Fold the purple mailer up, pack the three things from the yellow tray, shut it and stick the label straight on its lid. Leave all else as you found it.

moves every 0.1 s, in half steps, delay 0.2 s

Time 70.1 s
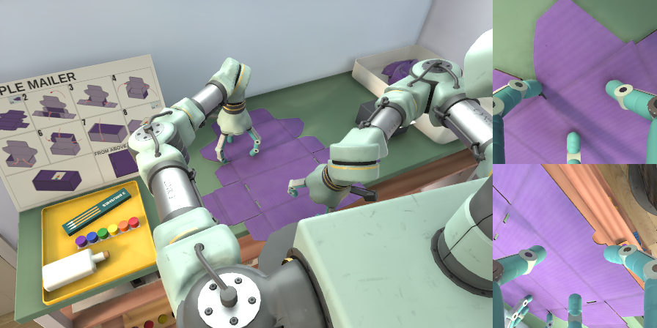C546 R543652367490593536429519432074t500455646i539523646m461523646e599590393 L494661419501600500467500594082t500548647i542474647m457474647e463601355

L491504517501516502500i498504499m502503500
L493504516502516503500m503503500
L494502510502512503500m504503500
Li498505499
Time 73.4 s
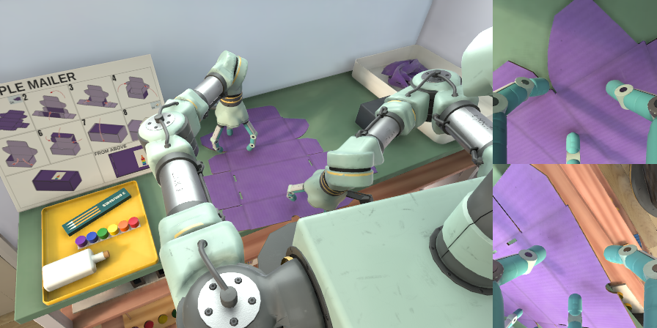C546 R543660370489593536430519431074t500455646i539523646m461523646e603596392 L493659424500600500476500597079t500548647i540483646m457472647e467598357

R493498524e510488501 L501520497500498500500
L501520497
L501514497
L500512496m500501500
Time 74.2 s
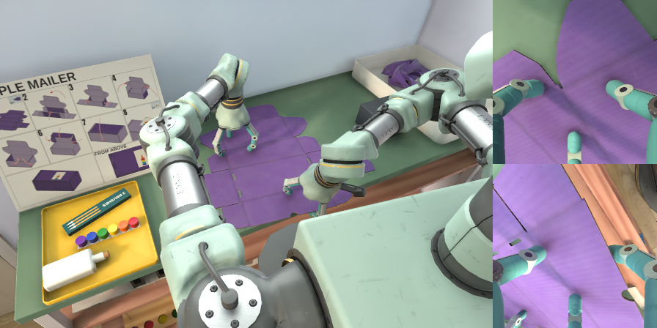C546 R542662376489593536431519431075t500455646i540523646m461523646e606595392 L493661423500600500471500596080t500548647i541477646m458475646e467600357

Lm501502500
R500496500
R495480507 Li500498501m501502501
R491460517
R488432523
R489412525 Li500498501
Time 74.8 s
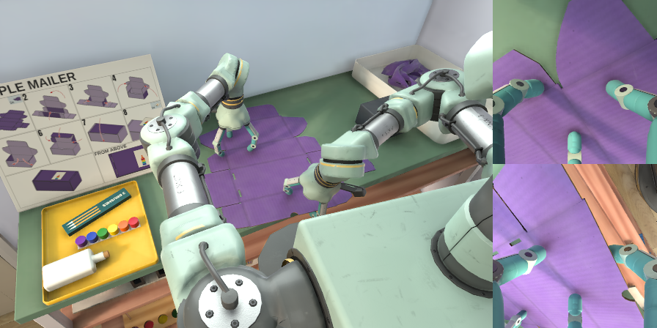C546 R542662377489593536431519431075t500455646i540523646m461523646e606595392 L493661423500600500471500596080t500548647i542477646m458476646e468600357

R488398527
R488394532i495498500
R486396540
R483400548i493498500 Li500497501
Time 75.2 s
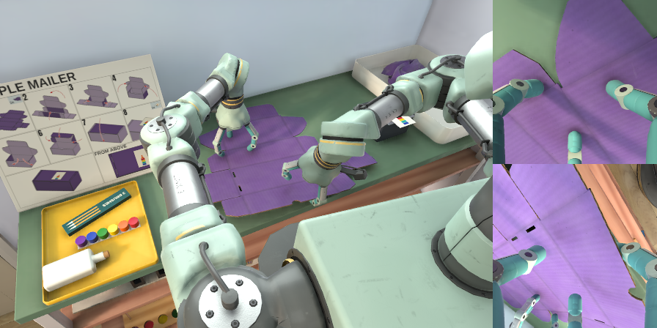C546 R540649380489593536431519431077t500455646i543523646m461523646e607587393 L493660423500600500471500596080t500548647i542477646m458476646e468600357

R482404558
R481410565i493499500
R479418573
R477428579i494499500
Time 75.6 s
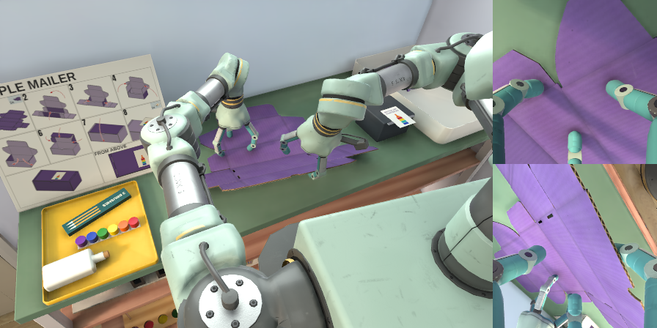C546 R538633388489593536431519430076t500455646i541523647m461523646e609576392 L493660423500600500471500596080t500548647i542476646m458476646e468600358

R475438587
R473448592
R473458595 Li499497501
R472466598
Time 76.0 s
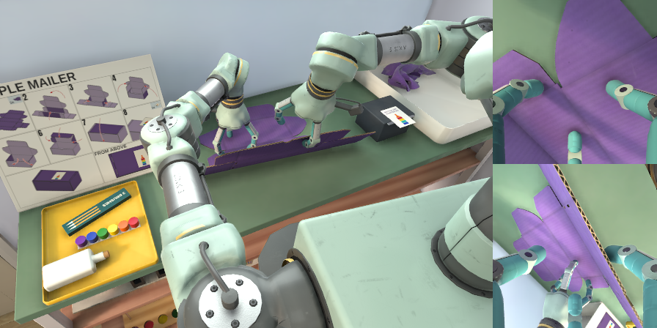C546 R534621401489593535431519430074t500455646i538523647m461523646e610568391 L493660423500600500472500596080t500548647i542476646m458476646e468599358

R471478601
R471486601i497498499 Lm501500501
R475496587
R480500566
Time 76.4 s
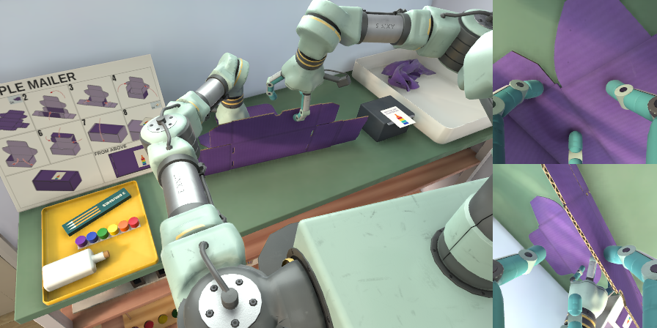C546 R530615417489593535431518430074t500455646i538523647m461523646e606566391 L493660424500600500471500596080t500548647i541476646m458477646e468599358

R494498522i498498499 Li500498501
R507492476
R522492428i499498500 Lm502499500
R529498399 Li501498501
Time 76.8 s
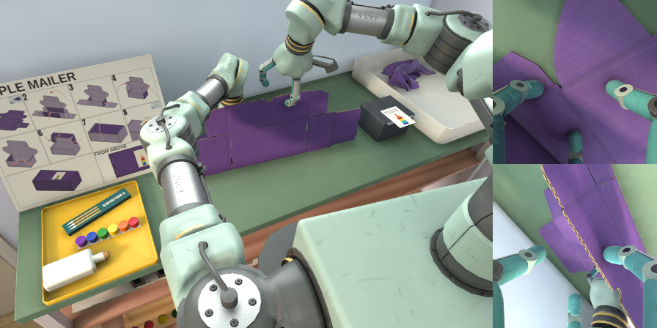C546 R526615429489593535431519430074t500455646i538523646m461523646e601567391 L493660424500600500471500596080t500548647i541475647m458477647e467599357

R532512384
R532526380
R531540382i499499500 Li501498501
R529554388 Lm502498501
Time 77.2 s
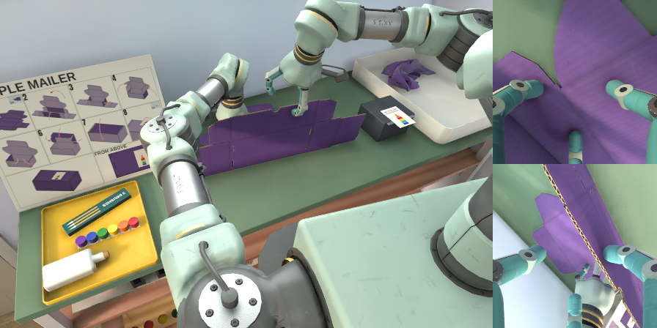C546 R531615414489593536431519431074t500455646i538521647m461523646e608566391 L493660424500600500471500596080t500548647i541476647m458477646e468600358

R529568395i500501500
R525576404 L499508494t500496500i497502500m505501500
R520574420i501501500 L498494497i495503500m506502500
R514562439i501501500 L497474495t500488498i484510497m517509497
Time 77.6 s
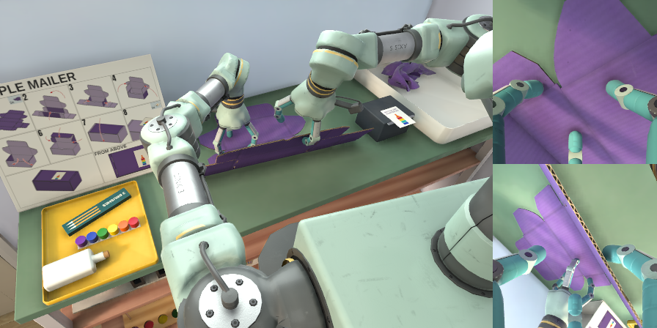C546 R536624396489593536430519431073t500455646i538521647m461523646e610571392 L493660424500600500471500596080t500548647i542476647m458477647e468600358

R511548457 L499444487t500478494i471516491m528516491
R509538467 L507420471t500501499i501499499m498499499
R509540470 L516418446t500509501
R509548470 L523432421
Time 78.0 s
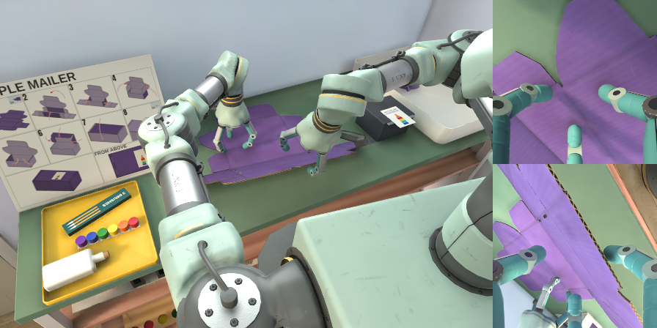C546 R538634387489593536430519431074t500455646i539522647m461523646e609576393 L493658423500600500471500596047t500534644i526485644m474485644e466598357

R507556471e489536501 L526456403
R506560474 L530476397e446510468
R504562479 L529502395e457530471
R506564483 L529524399e464542472
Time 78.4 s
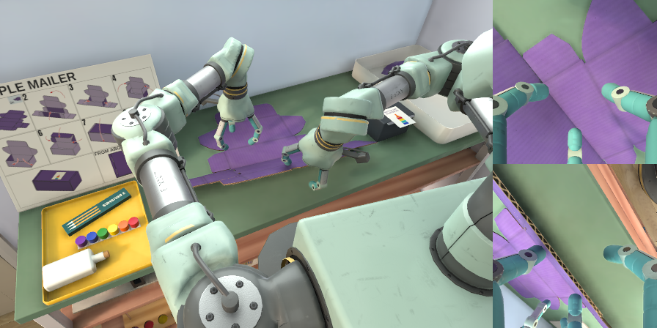C546 R540643381489593536430519431074t500455646i539522647m461523646e607582393 L497645410500600501471499596069t500543645i536479645m463479645e454592352

R505564488 L526536415
R504564491 L522532433
R503556494 L513520458
R502544495
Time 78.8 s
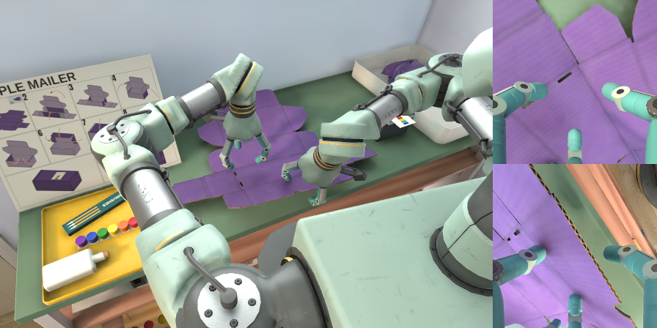C546 R540654379489593536431519430074t500455646i539522647m461523646e606590393 L501649395500600501471499596069t500543645i537479645m463479645e449599348

R501526497
hold
hold
hold
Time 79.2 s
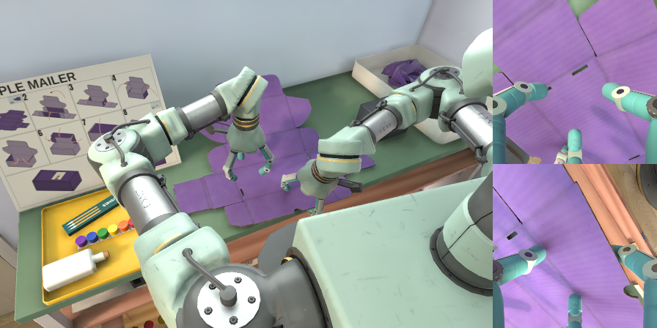C546 R541661378489593536431519431074t500455646i539522647m461523646e606595392 L502651391500600501471499596069t500543645i537479645m463479645e448600347

hold
L504530503
L506560503
L506570503
L504554500
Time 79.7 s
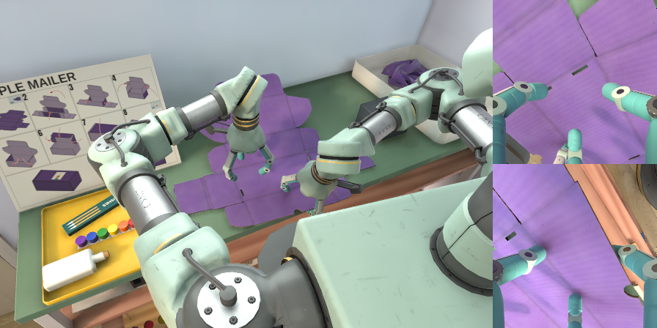C546 R541662378489593536431519431074t500455646i539523647m461523646e606595392 L502653391500600500471500596069t500543645i537479645m463479645e449603347

L502536499
L501528497
Lt500496496i496503495m503502495
L501526497t500495494i495503494m504503494
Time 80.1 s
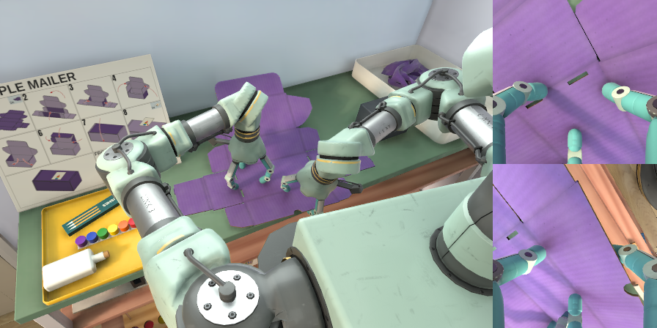C546 R541662378489593536431519431075t500455646i540523647m461523646e606595392 L503661392500600500471500596070t500543645i537478644m463479645e450606346

Lt500494494m505503495
Lt500497501i497502501m502501501
hold
hold
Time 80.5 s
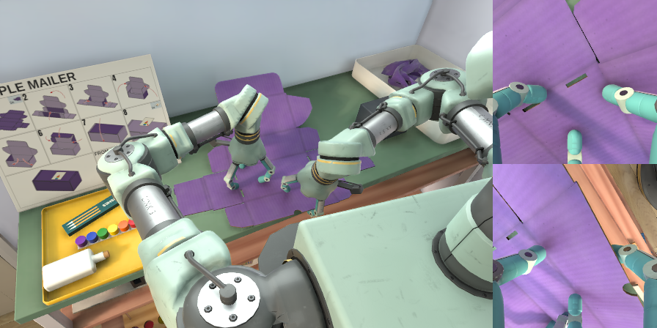C546 R541662378489593536431519430075t500455646i540523647m461523646e606595392 L503662392500600501471499596065t500541639i536478638m467481638e450607346

hold
hold
R505490504497496499500t500505495m503498497
R507482508494494497500t500506494m504497496
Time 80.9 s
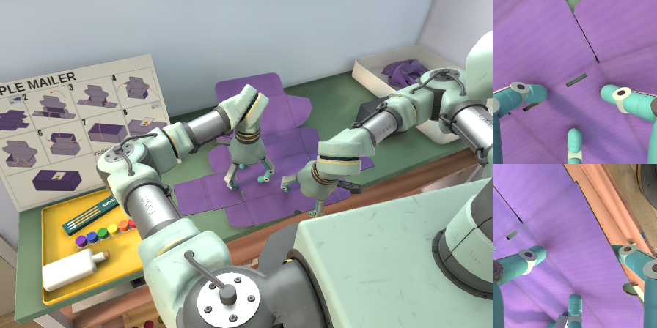C546 R541662378489593536431519431075t500455646i540523647m461523646e606595392 L503662392499600502471498596064t500540642i536478641m467481641e450607346

R501464511t500506494m505497494
R492450511t500502501i495496499m504498500
R482440517498498501500t500508501i484489496m512493499
R475438525t500516498i472483491m522487495
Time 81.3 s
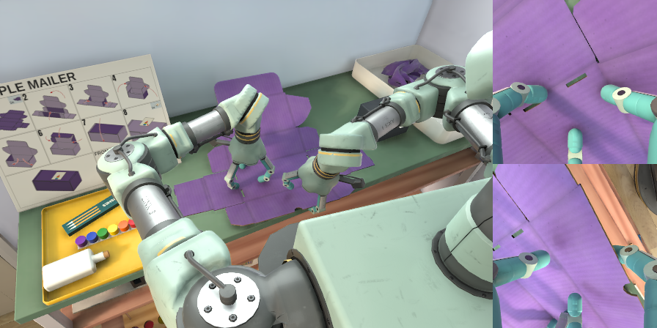C546 R541658380490594533433518428067t500462641i540524647m466519642e608592393 L503662392499600502471498596064t500541642i535478641m467482641e450607346

R474442540t500521494i467482487m526485489
R472448552t500514495i473487489m518490492 Lt500498500i497503500m501499500
R470462562t500487500i506508494m483510500
R471472567t500480502i516514497m476514505
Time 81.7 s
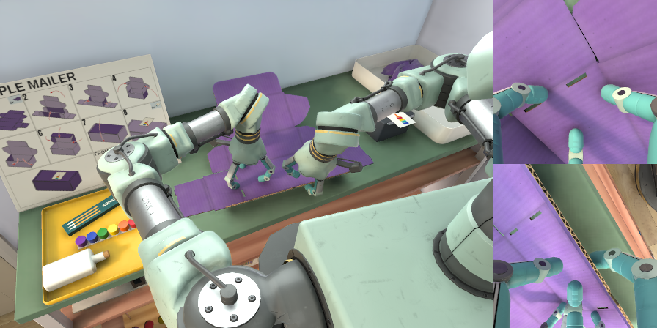C546 R538649385489594533433517428017t500482637i519508641m491505634e608586393 L503662393500600502470498595064t500541642i535478641m466482640e450607346

R477484561t500484502i516514497
R482492546i507509498
R493496516i499505498
R503498485i494503499
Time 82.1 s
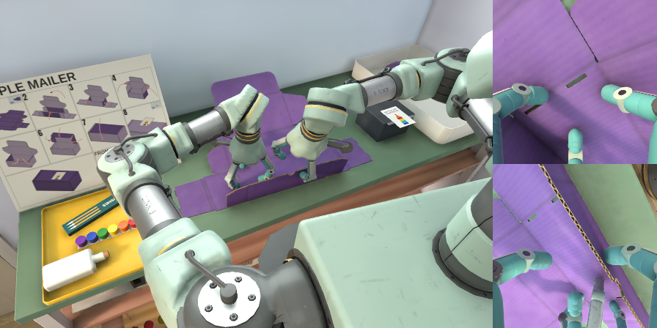C546 R534646394489594532433517428063t500463639i541521638m469518639e608584393 L503662393499600502471498596063t500541642i534479640m467482640e450607346

R514504451i491501500
R522510428i490500500e497500499
R530518417i489498500
R531520416i491497500
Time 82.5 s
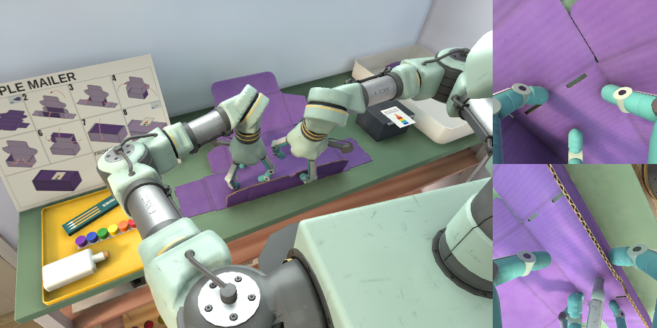C546 R535646391489594533433517428065t500463640i540524638m468519639e608584393 L503662393499600502471498596063t500541642i534479640m467482640e450607346

R530514426i493496500
R524502441i495497500
R516496463i501497501
R508496482i503498501
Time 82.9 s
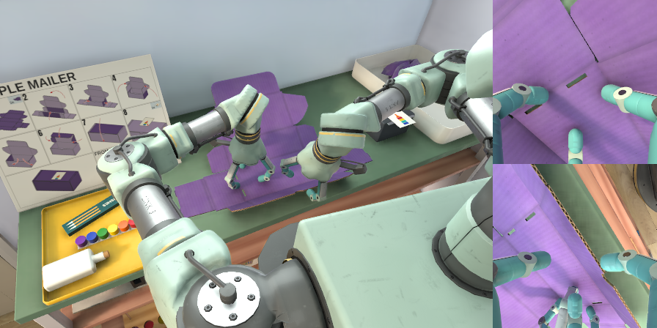C546 R540648378489594533433517428059t500462639i530521638m468519639e607585393 L503662393499600502471498596063t500541642i534479640m467482640e450607346

hold
hold
hold
L501512493t500497500i499503500
L500508491t500498500i500502501m500499501
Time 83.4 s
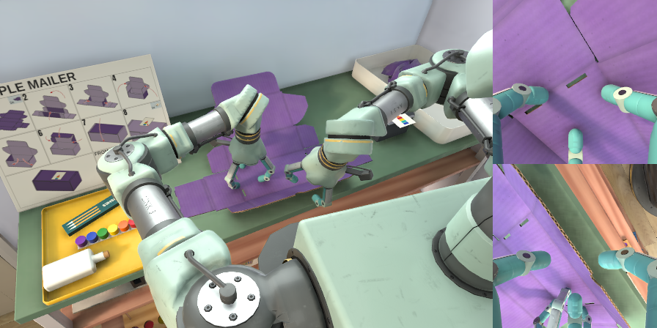C546 R541648375489594533433517428059t500462639i532519639m468519639e606585393 L503662393499600502471498596063t500541642i534479640m467482640e450607346

L499508489495504498500t500499501i501501502m498498502
L497508483496508500500t500500501i502500503m498498503
L496508480496512500500m497497503
L495508478497514499500t500499501i504500503m498496503
L495510478497514499500t500498501m498495503
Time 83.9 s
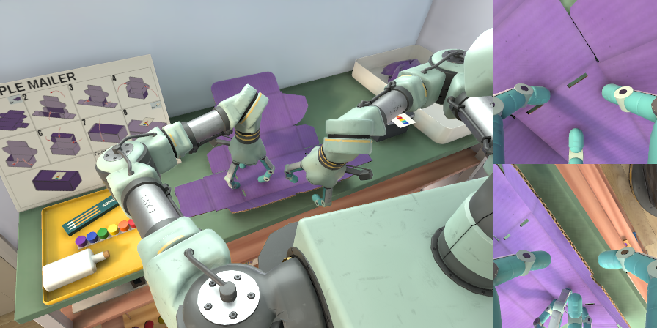C546 R541648375489594533433517428059t500462639i532519639m468519639e606585393 L503662392500600502473498596063t500542642i532480641m466483641e449607346

L496510480497514499500i505498503m498494503
L496510480498514501500
L494512481498512501500i505497502m499494502
L495514482i506496502
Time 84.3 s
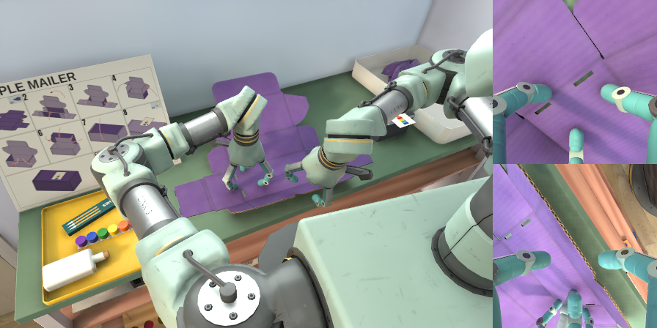C546 R541648375489594533433517428059t500462639i532519639m468519639e606585393 L503661390501600501481499598063t500541643i533482643m464482643e448606345

L496518489m499495501
L497522490i506495502m499495501
L498524492498502501500t500498497i500498496m503500496
Lt500496495i498500495m505502495
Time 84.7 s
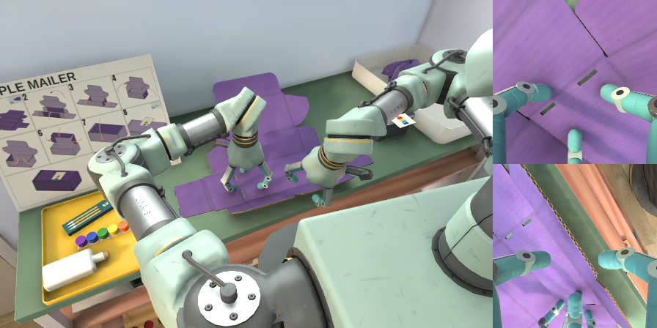C546 R541648375489594533433517428059t500462639i532519639m468519639e606585393 L502661388501600501485499599064t500540643i534482643m464479643e447606344

Lt500495494i496501494m506503494
Lt500496499i498501500m502502500
Lm501501501
Lt500497501i500500502
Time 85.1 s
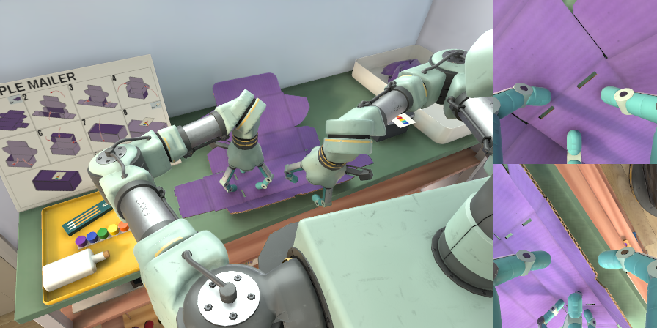C546 R541648375489594533433517428059t500462639i532519639m468519639e606585393 L502663389500600502485498599059t500539638i531482637m469481637e447607344

hold
hold
Li499500500m501501500
hold
hold
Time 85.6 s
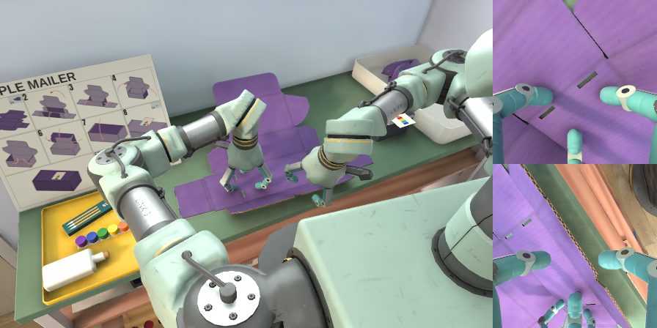C546 R541648375489594533433517428059t500462639i532519639m468519639e606585393 L502663388500600502486499599058t500539639i531482638m469482638e446607344

L500516491t500497500
L500518491t500496499i498501496m503502496
Lt500494496i500499500m501500500
L499518489t500497500i500500501
L499514489496500500500t500498501i500500501m500500501
Lt500500501
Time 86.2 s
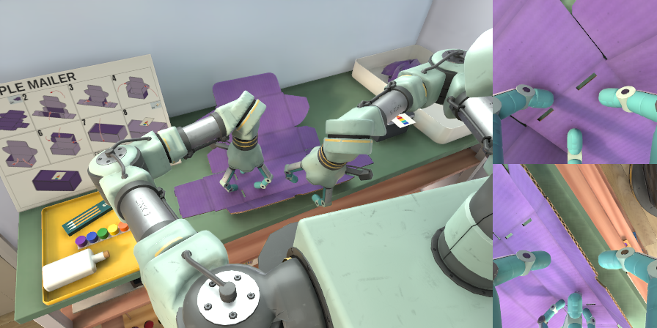C546 R541648375489594533433517428059t500462639i532519639m468519639e606585393 L502663388500600502485499599052t500535636i529484635m471484636e447607344

Lt500499500i500499500m500499500
hold
Lt500498499i499499499m501499499
hold
R506500499498496501500t500504496i496498494m504497494
